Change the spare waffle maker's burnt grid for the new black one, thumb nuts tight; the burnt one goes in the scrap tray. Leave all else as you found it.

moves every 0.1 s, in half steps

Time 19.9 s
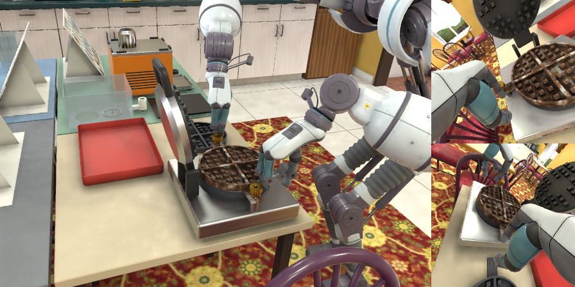C530 R507629502500600500493500400017t522528653i524576652m509555593e517535633 L541629432499600500590501543019t521472653i523420653m508446592e668601395

R456504498i496510501 L479508529i498496501
R463504490i496514502 L480506522i498494501
R479502478i496515502 L476502505i498494501
R493500469i496514501 L474500490i499496500
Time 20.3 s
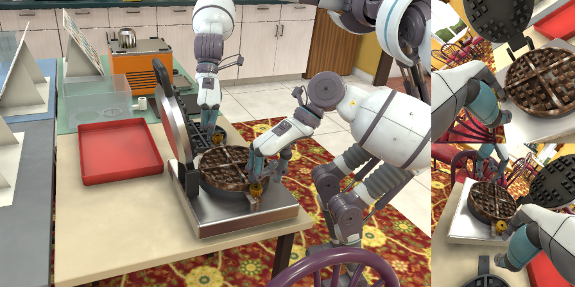C530 R500630500500600500491500400023t522528653i522587655m509555593e516537632 L536630435500600500591500542022t521472653i523415654m508446593e661600393

R504500466i497511500 L476500481i499497500
R510500468i497508500 L482500478
R514500475e496488478 L486500474i499494501
R518500481i498500500 L492500471i498492501
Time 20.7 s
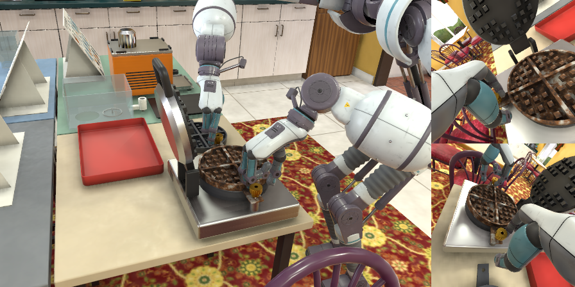C530 R502630494500600500491500400028t522528653i521597655m509555593e515536626 L532630432500600500591500541022t521472653i524414654m508446593e658599392

R518500486i498498500 L500500470
R519500491i499496500 L509502473i497497500
R513498495i499495500
Ri499494499 L506500497i498504500
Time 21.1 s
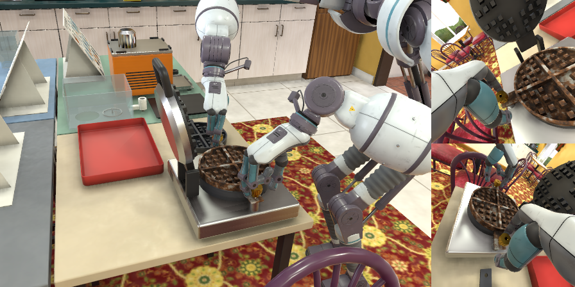C530 R505630492500600500491500400027t522527653i521596655m509555593e515535624 L533630428500600500591500542027t521472653i521404655m508446593e661599392

R500500503i499494499 Li499506500
Ri499493499 Li499508499
Ri500492499 Li500509499
Ri500491499 Li500510499
Ri500491499 Li500511499
Ri500490499 Li500511498
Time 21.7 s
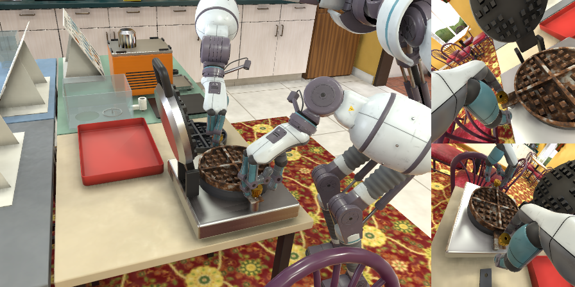C530 R505630492500600500491500400027t522527653i521595655m509555593e515535624 L533630428500600500591500542026t521472653i521406655m508446592e660599392

Ri500489499 Li500512498
Li501513498
R502498504i500488498 Li501513498
Li501514498
R509498505500508500500i501488498 L510500498500510500500
R517498505500522500500i501487498 L514498488500526500500i501515497
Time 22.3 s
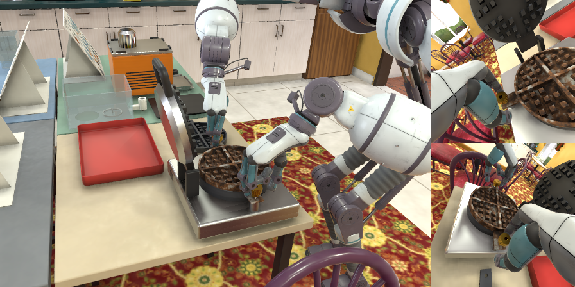C530 R505630492500600500489500401026t522527653i521593655m509555593e515535624 L533630427500600500591500540025t521472653i522408655m508446592e661598392

R526496507500530500500 L519498482500538500500i501515497
R530498509501532501500i501486498e502490504 L523498481500542500500i501515497
R529498513501532501500 L525498485500542500500i501515497
R526496516500534503500i501485497 L525498488500542500500i501515497
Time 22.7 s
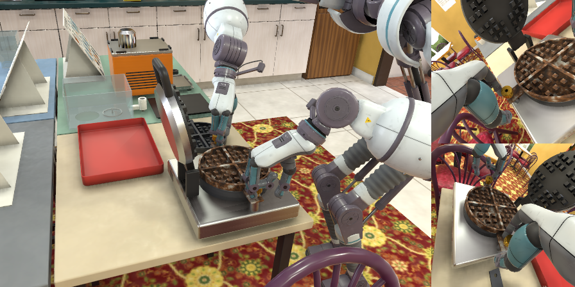C530 R511630492500600501468501405026t522527653i522593655m509555593e515533624 L536630422500600499599500514022t521472653i522414654m508446592e670595392

R521498519499534501500 L522500491500542500500i501511498
R515496522499534501500 L521500492500542500500i499504500
R508500521500534500500e501520511 L521500492501542499500i499499501e520496502
R502500515500536500500i498502501e500516503 L522500493501542499500i498495501e516496501
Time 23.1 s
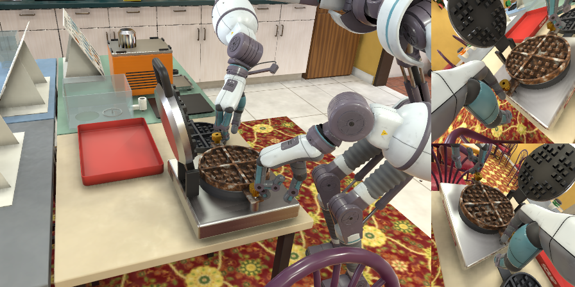C530 R515629496500600500447500415018t522527653i524578652m509555593e515539628 L540629421500600499599500484017t521472653i524424653m508446592e676593393

R494500513501534501500i498506502 L518502501501542499500i498492501
R486500512501534501500i497509502 L512500511500542500500i498491501
R482502516501534501500i497511502 L508500518500540500500i499492501
R480502519501534501500i496514502 L502500518501540499500
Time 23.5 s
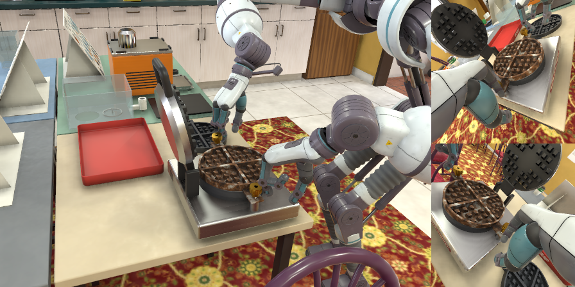C530 R513629499500600500428500431019t522528653i523579653m509555593e515542628 L544629422499600499590500456022t521472653i523415654m508446593e676591392

R480502507500534500500i496515502e496506483 L491502516501540499500
R478502488501534499500i497510500 L478502512501540499500
R478500474503532500500i500501500 L471502511500542500500
R479500470501532501500i501496499 L466500510500542500500
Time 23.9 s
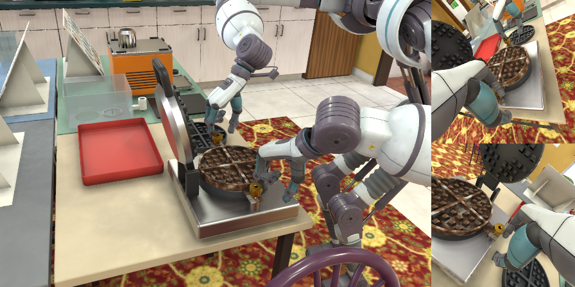C530 R509630498501600500414500450026t522528653i521594655m509555593e514544623 L540630425500600499573500432023t521472653i523412654m508446593e667583386

R480500471501532501500i501494500 L468500509501540499500
R486500474501530501500e493506442 L468498506501536499500e432420471
R493500475501526501500i500498500e495502446 L472500501501532501500e438414476
R498500479501520501500 L480500498501524501500e452414481
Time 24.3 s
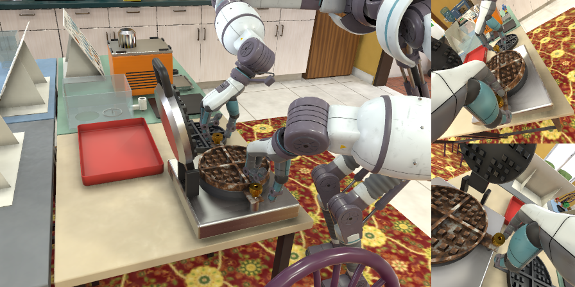C530 R506629493501600500405500469024t522527653i522588655m509555593e513546612 L534630427500600500552500415023t521472653i523412654m508446593e653566380

R499500486501514501500 L488500495500516500500e467440489
R501500490500510503500 L490500496500512500500e479486497
R501500490499510501500 L489500498501512501500e483530504
R501500487500510500500 L489500498501514501500e485554508
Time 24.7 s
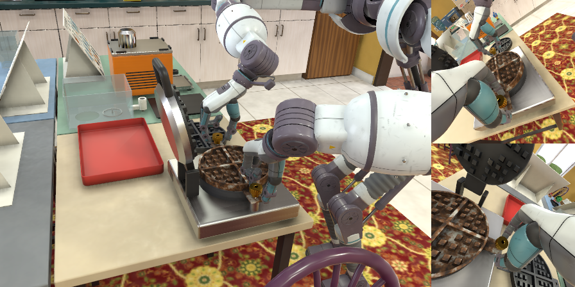C530 R506630490500600500402500478024t522527653i522588655m509555593e512547607 L531629426500600500543500410023t521472653i523412654m508446593e647562379

R498498490500514500500 L489500498500516500500e482564511
R494496495501524501500 L490496505499524499500
R493494499501528501500 L493496507499530499500
R496496499500520500500 L495496506
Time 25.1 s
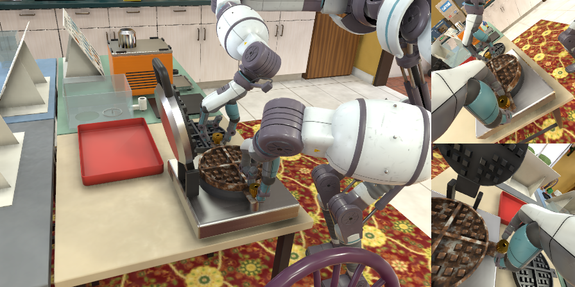C530 R505629489500600500400500493024t522527653i522588655m509555593e512549601 L530629426500600500527500404023t521472653i523412654m508446593e642575381

hold
R501500501 L500498500500500500500
Rt500501500i500498500 Lt500498500i500501500
Rt499503500i500495500 Lt500495500i500504500
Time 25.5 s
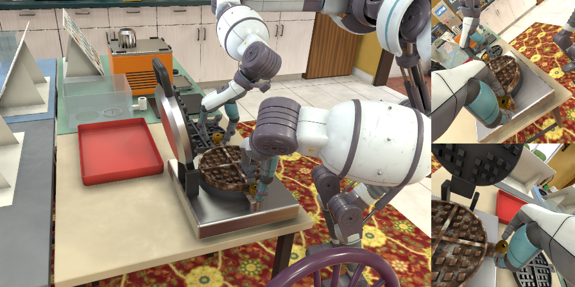C530 R505629489500600500400500497023t522528653i522588655m509555593e512549601 L529629426500600500525500403023t521472653i523412654m508446593e641576382

hold
Rt500503500i501495500 Li500504500
Rt500503500i500495500 Lt500497500i500504500
Rt500503500i500495500 Lt500497500i500504500
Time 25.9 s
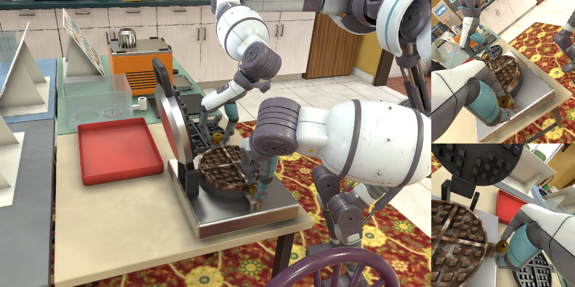C530 R505629489500600500400500497018t521530653i523583655m509555593e512549601 L529629426500600500525500403016t521468653i523416655m508446592e641576382

Rt500498500i500495500 Li500504500
Ri501495500 Lt500501500i500501500
Rt500501500i500499500 Lt500497499i500503499
Rt501507499i501495498m500500498 Lt501492498i501508498m501500496
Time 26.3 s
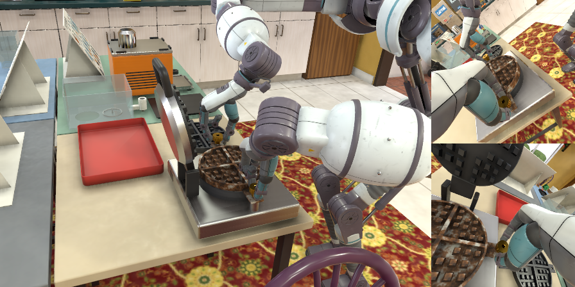C530 R505629489500600500400500497016t521529653i524578655m509555593e512549601 L529629426500600500525500403014t521467653i523419655m508446592e641576382

Rt501513498i501490497m500499496 Lt501488497i502511497
Rt501515497i502487496 Li502511497m500500496
R500500500500494500500t501513497m500500496 L500500500500494500500t501488497i502511497m500500496
R499500499500476500500t501514497i502487496m500500496e500488521 L500500500500476500500m500500496
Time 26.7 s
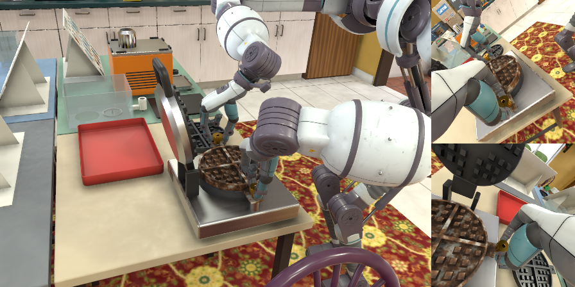C530 R505629489500600500400500493012t521533653i524577654m509554588e512549601 L529629426500600500528500404012t521465652i524420654m509445587e641576382

R500500500500458500500m500500496 L501500499500460500500i501511497m500500496
R499500501500454500500m500500496 L503498500500456500500i501512497m500500496e534392480
R499500501499460499500m500500496 L503498500500460500500m500500496e520354481
R499500501499464499500 L500500500500464500500m500500496e505334488
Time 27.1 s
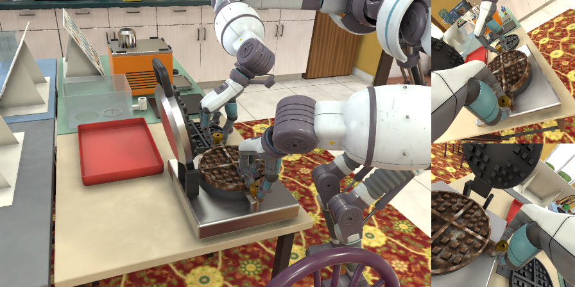C530 R505629489500600500407500464013t521533653i524577654m509554583e513546609 L529629426501600500555499416011t521464652i523419654m509445582e647556378

R500500500499464499500m500500496e502496524 L500500500501466501500t502489498e494354497
R500500500499464499500e503490532 L500500500501466501500m500499498
R499500501499466499500 L501500499500464503500
R499500501499468499500m500501498 L500500500499466501500
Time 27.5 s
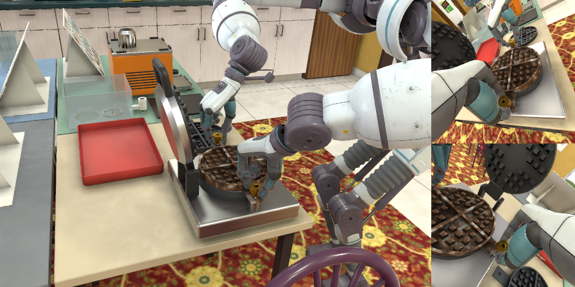C530 R505629488500600500419500442013t521533653i524577654m509554580e513544614 L529629426500600500574500433012t521464653i523420654m509445579e646532378

R500502503499470499500 L500502500500468500500
R499500501499470499500e502488524 L500500500501470501500
R499500501500470500500 L501500499501472501500e485434513
R499500501500472500500 L503498500500472500500e481438515
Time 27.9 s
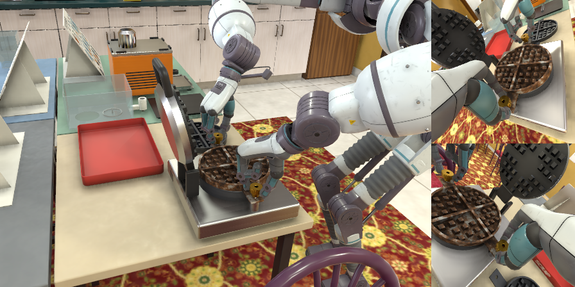C530 R505628488500600501433500426013t521533653i524577654m509555579e513542618 L529629426500600500586500450012t521464653i523420654m509444579e644519381

R499500501499472499500 L501500499500472500500e475432518
R500502503499472499500 L501500501500472500500e466426523
R500500503499470499500 L501498501500472500500e480452517
R500502503501466499500e501464501 L503500503500468500500e524520492
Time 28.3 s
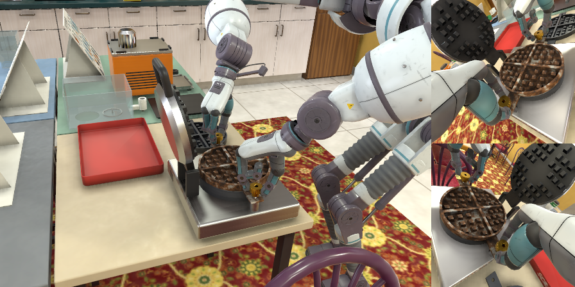C530 R505629488500600500450500414013t522534653i523577655m509555579e514539621 L530629426501600500595499468012t521464653i523420654m509444579e638506384

R499502501501462499500e503454497 L501500501500462500500
R499500501500458500500 L501500501500458500500
R499502501499456499500 L499500501499456501500
R496500504500456497500 L499500504497456500500
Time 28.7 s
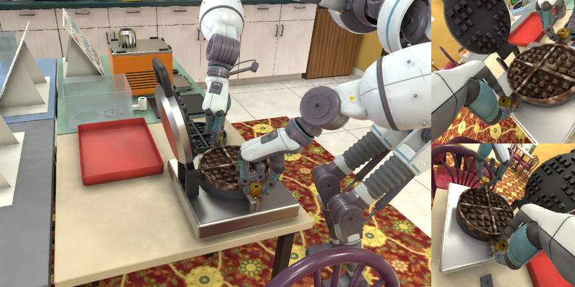C530 R505629488499600500478500403012t522534653i523578655m509555579e514532620 L530629426500600500600500498012t521464653i523420654m509444579e647521380

R497500503500456497500 L499500504499456499500
R499502501501454499500e496554507 L500500503500452500500
R500502500500452500500e496592513 L499500501500450500500
R499500501499450499500e499612510 L500500503499450499500
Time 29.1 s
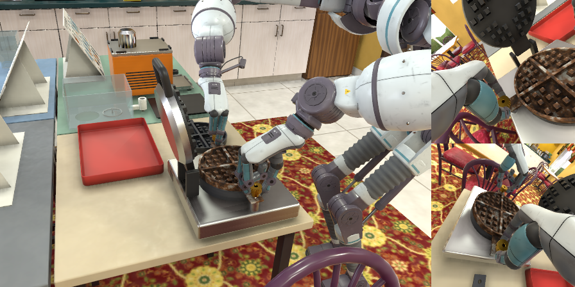C530 R505628488499600500511500401012t522534653i523578655m509555579e514541621 L530629426500600501595500532012t521464653i523420654m509444579e649532378

R497498500500446497500e504616498 L500500503499448499500
R499502499500438497500e508626480 L500502503499440499500
R499500499501432499500e510614460 L499502501499432499500t504488497m500500499
R499502501501428499500 L499502501499428499500
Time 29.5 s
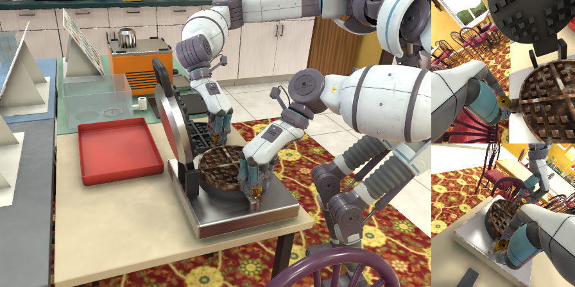C530 R505628488500600499552500415012t522534653i523578655m509555579e515565618 L530629426499600501572500569012t521465653i523420654m509444579e646556378

R497498500501426499500 L500500503498428496500
R497498500501436499500t499511497 L499498504498438496500
R497496500503464500500 L497496506497464497500
R496494502 L499494504
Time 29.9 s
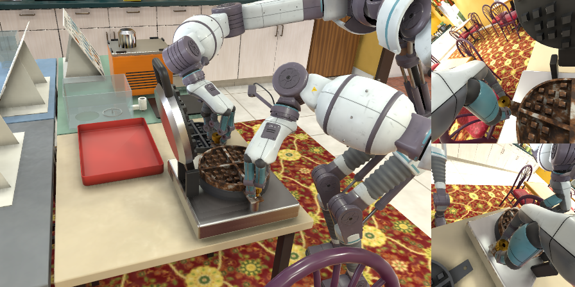C530 R505628488500600500579500439012t522534653i523578655m509555579e515570606 L530628426499600500544500590012t521465653i523420654m509444578e637582384

hold
R497496503
hold
hold
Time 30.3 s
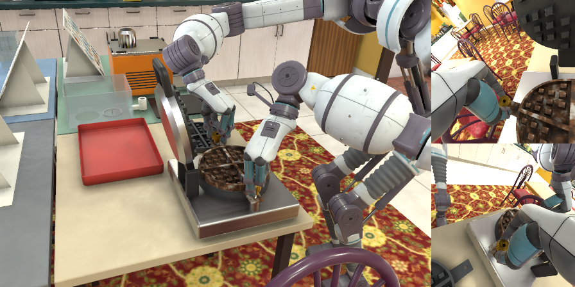C530 R505628488500600500579500439012t521535653i523579655m509555579e515570606 L530628426500600500544500590012t522465653i523420654m509444578e635583384

R496494502 L500496503
R497488503500502500500 L500490503501502499500
R500480503500516500500e497482519 L501480501500512500500
R504474504500530500500e497478536 L506474503500522500500
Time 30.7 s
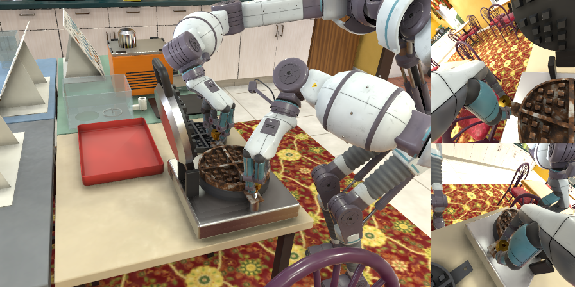C530 R505625488500600500574500433012t520534653i523578655m509555579e515568607 L530625426500600500549500587012t523465653i523420654m509444578e636581383

R516478506500538500500e499482548 L516478506500530500500
R527488509499540501500e502488554 L526486510500532500500
R533496508500540500500e505492556 L532494513501532501500t500488497
R533496508500540500500e505486551 L532496513501532501500
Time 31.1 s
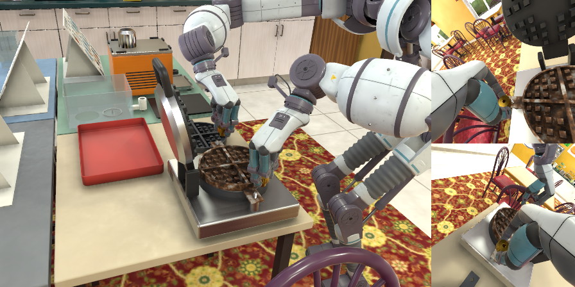C530 R510623489500600501552501415012t520534653i523578655m509555579e515565617 L535623428500600499567501574012t523465653i523420654m509444578e644563379

R533500508500540500500e505484548 L530500514500534500500
R532500510497540500500e505480545 L529498516501534501500
R532500510497538500500t502512497i502486496 L530498514503532500500e515342511
R533500511500538500500 L532498516503532500500
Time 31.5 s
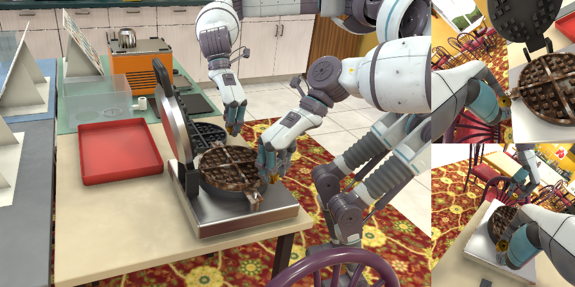C530 R517623491500600500526500404013t520534653i523577655m509555579e516561626 L541623432500600499583500556012t522465653i523420654m509444578e648531378

R532500510500540500500 L532500513503532500500
R531500507500540500500 L532502513503534500500
R532506510500540500500 L530506511503534500500
R530510509499538501500 L527510511500532500500
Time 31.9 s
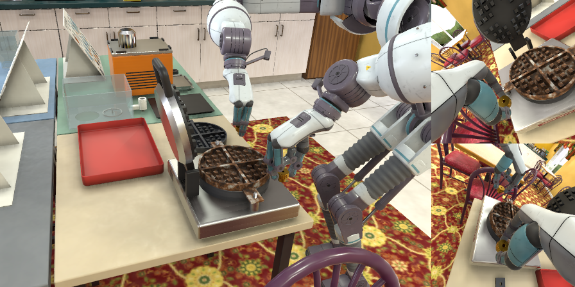C530 R523623493500600501498501400013t520533653i523577655m509555579e516557631 L547624434500600500594500535012t522465653i523420654m509444578e651512383

R524516506499538501500 L524518509500532500500
R520522505500540500500 L519524506500532500500
R514528502500540500500 L511530502503532500500
R508532500500540500500e504536493 L506532503503534500500
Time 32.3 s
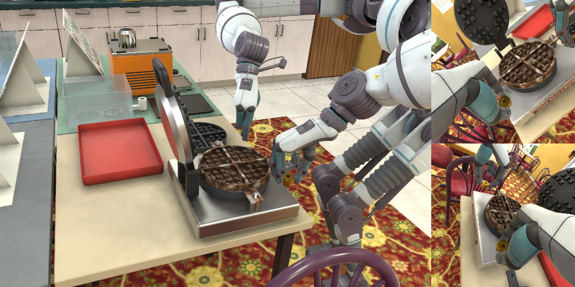C530 R527628494500600500470500405013t520533653i523577655m509555579e517563633 L551629436500600500599500513012t522465653i523420654m509444578e652507384

R503532500500540500500 L503532500500534500500
R500532500501540501500 L501534499500532500500
R500532500501540501500 L499534499500532500500
R501532499500538503500 L500532500503530500500
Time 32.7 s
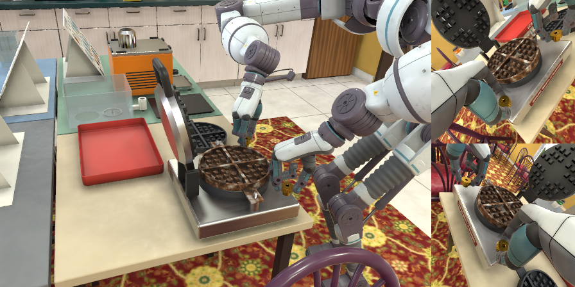C530 R527635494501600500444500417013t520533653i523577655m509555579e519571630 L551636436500600499599500489012t522465653i523420654m509444578e650507384

R503530500501526501500 L500526500503518500500
R501524501501514501500 L500518500500508500500
R500512500501506501500e500506494 L500508500
Re498498496
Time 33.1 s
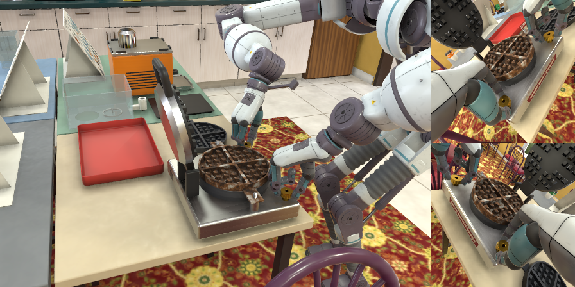C530 R527639494500600500436500423013t520533653i523577655m509555579e519577628 L551639436500600500598500483012t522465653i523420654m509444578e648509383

R500500500
hold
R500502500500500500500t502510498i502490497 Lt500491498i501509498
Rt501503499i501497499 L500502500t500497499i500503499
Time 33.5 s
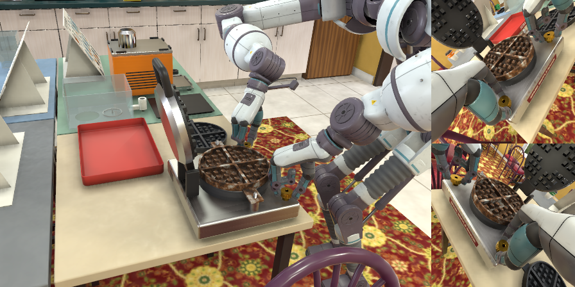C530 R527639494500600500436500423013t521533653i524577655m509555579e519577628 L551639436500600500599500483012t522465653i523420655m509444578e648509383

R500502500t500499500i500501500 Lt500501500i500499500
hold
R500500500t500499500 Lt500501500i500499500
R500498500i500501500 L500498500
R500492500t500497500i500503500 L500492500t500503500i499497500
R500468500t500493500i498510500m500499504 L499472501t500507500i499493500m500501504
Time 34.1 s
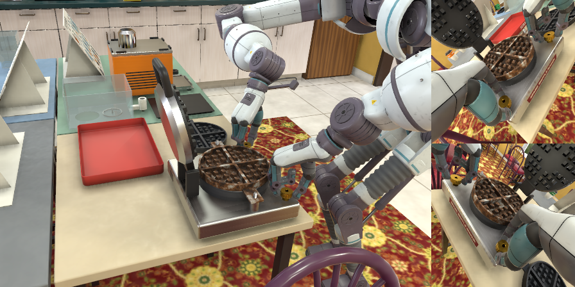C530 R527639494500600500436500423017t521531653i524580655m509555579e519576628 L551639436500600500599500483016t521467653i523418655m509444578e648508383

R499440499t500492500i498511500m500498508e490462496 L503452500t500507500i499492500m500501507
R495418487500494500500t501495500i499508500m500498509e484444488 L522448490m500499509
R493412469500490500500t501504500i501497500m500500511e482440475 L544460481m500500508
R486436436500486500500t501507500i501495500e482456446 L556476478m500500507
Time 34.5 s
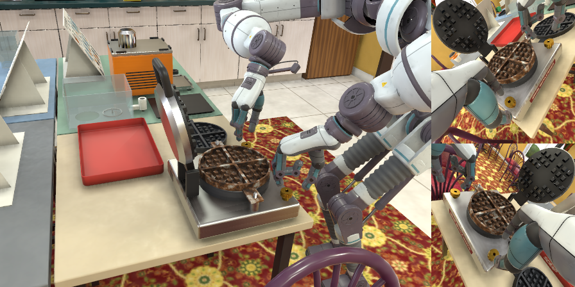C530 R526624492500600500439500421026t521525653i522589655m509553588e517567625 L555630434500600499599500483026t521474653i522410655m509445587e652496389

R477468409500486500500e484476420 L554490476m500501505
R475496396501486499500t500504500i500497500e487494407 L544500478
R473500399500488500500t500503500e492496411 L533500484
R476500413499488501500e495494425 L518498492
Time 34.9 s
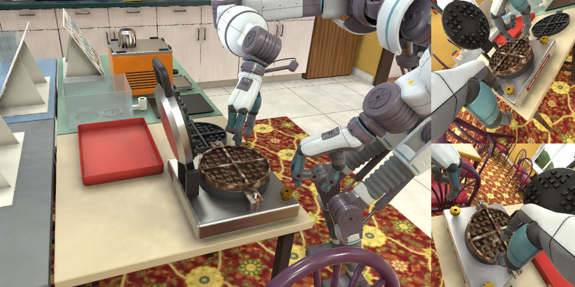C530 R522620472501600501447501415017t522531653i523584655m509554593e514563608 L565628430500600500599500483026t521474653i522410655m509446592e662491392

R481500429499490501500t500501500i500497499m500500499 L508498497
R485500443497492500500t500505499i501493498m500500497
R487500455t500501500i499500500m499500500
R492500476499498501500t500502500i500498500m499500500
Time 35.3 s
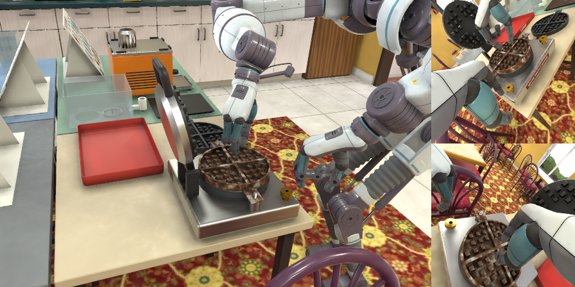C530 R518620459501600501452501412012t522535652i523579654m509554591e514563596 L566628430500600500599500483026t521474653i522410655m509446592e662490393

Rt500506499i501495499m500500498
R500500500t500499500i500501500m500500501
Rt499498501i499504501
R500504500
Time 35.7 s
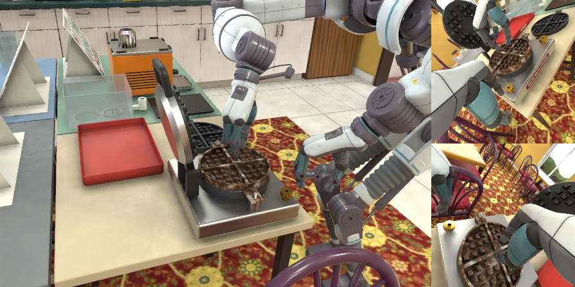C530 R518620458500600500452500412009t522536652i524579654m508554591e514563595 L566628430500600500599500483026t521474653i522410655m509446592e662490393

R496518502
R492534500
R490540502e503518503
R493538502e503516503
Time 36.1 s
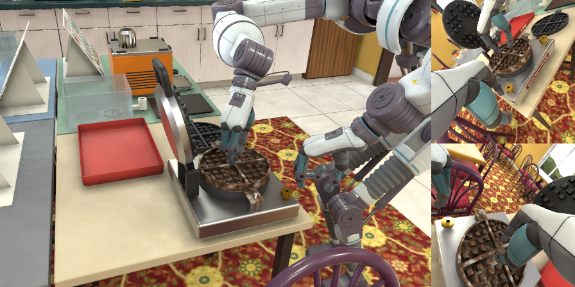C530 R517625458500600500452500412015t521533653i523583655m508554593e515566595 L566628430500600500599500483026t521474653i522410655m509446592e662490392

R497532500e503516503
R500526500
hold
R500504500
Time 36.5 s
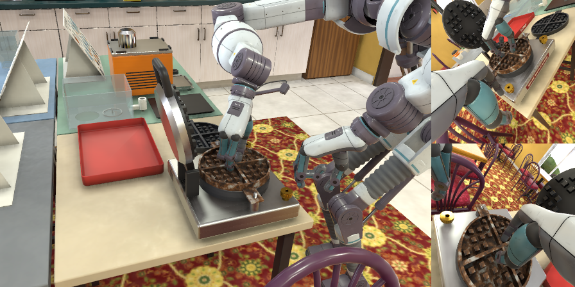C530 R516631458500600500452500412015t521533653i523583655m508554593e515569596 L566628430500600500599500483026t521474653i522410655m509446592e662490392

hold
hold
R500502500
R500504500
R500506500
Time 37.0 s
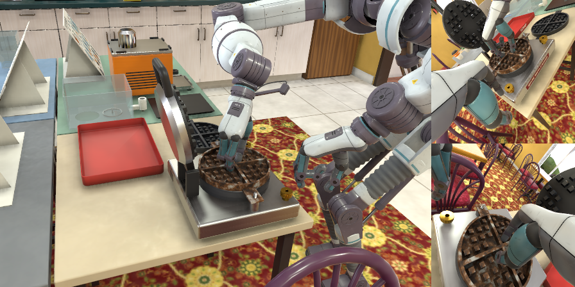C530 R516631458500600500452500412015t521533653i523583655m508554593e515569596 L566628430500600500599500483026t521474653i522410655m509446592e662490392

hold
R500500500
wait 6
R500502500t500503500i500498500
Rt500506500i500495500
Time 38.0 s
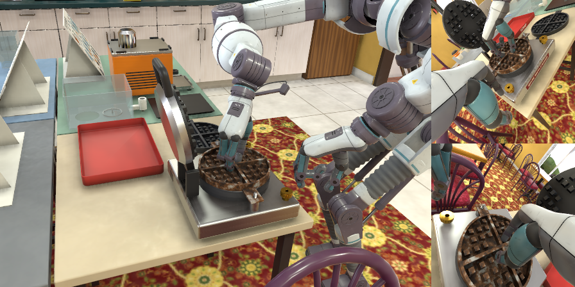C530 R516631458500600500452500412013t521535653i523582655m508554593e515569596 L566628430500600500599500483026t521474653i522410655m509446592e662490392

Rt500506500
Rt500506500i501494500
Rt500505500i501494500
Rt500500499i501494500
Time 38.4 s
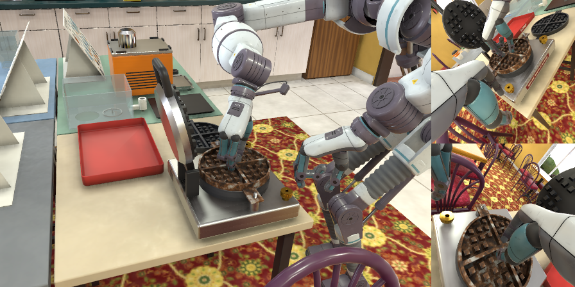C530 R516631458500600500452500412006t521540654i524577656m508554593e515570596 L566628430500600500599500483026t521474653i522410655m509446592e662490392

Rt501506498i501494498
Rt502517494i503484494m500500497
Rt503528490i505474489m500499496
Rt503530488i505472488
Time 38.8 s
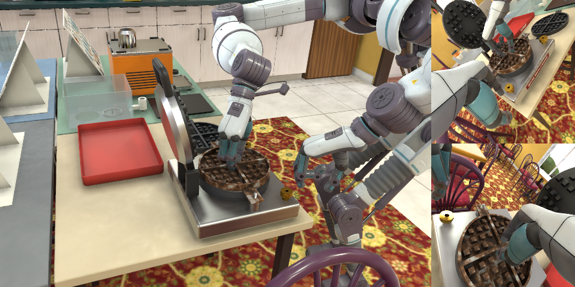C530 R516631458500600500452500412003t522541653i525575655m508554591e515570596 L566628430500600500599500483026t521474653i522410655m509446592e662490392

Rt502529489m500500496
Rm501500496
Ri501472488m501500496
Rm500500496
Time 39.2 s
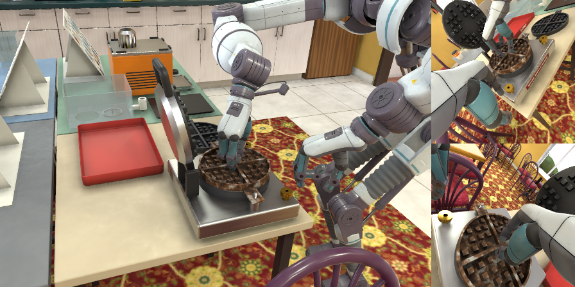C530 R516631458500600500451500413001t525542653i529575655m509553586e515570596 L566628430500600500599500483026t521474653i522410655m509446592e662490392

hold
R504500498t500528489m500500496
R504494498
R504488498m500501497
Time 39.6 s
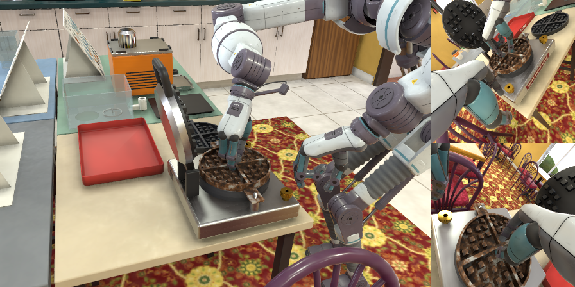C530 R516631458500600500451500413001t525543653i529575655m509553581e515570596 L566628430500600500599500483026t521474653i522410655m509446592e662490392

R504478498
R504468498
R504460498m500502498
R503458497
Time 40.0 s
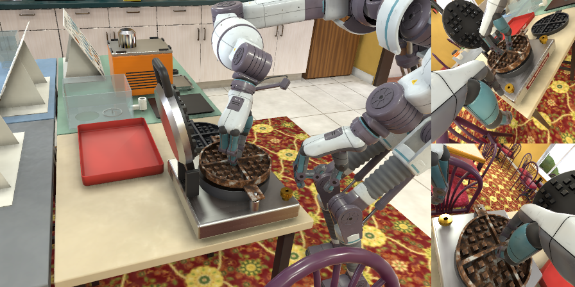C530 R516626458500600501451500413002t525543653i529575655m509556579e515568596 L566628430500600500599500483026t521474653i522410655m509446592e662490392

R503460497
R503466500
R501476501t504527489
R499482501499498499500t508527490i499471487
